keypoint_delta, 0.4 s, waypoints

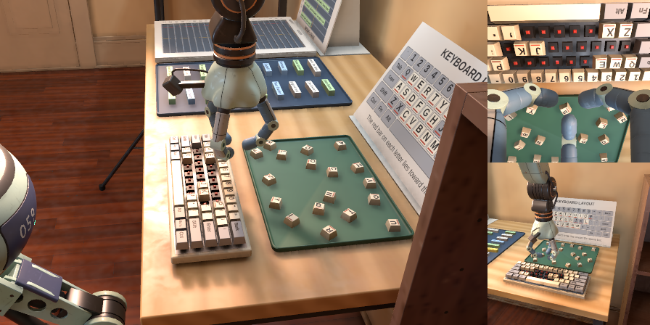R -9 411 662, 0 100 1, 38 0 93, 25, tips 0 -22 133, 18 10 132, -17 10 132. Base. Camera 480, 1 55 84, 100 -1 0

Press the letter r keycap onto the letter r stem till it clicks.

R558501449469499526530499470t500499499i502501500m498501500 B500500500
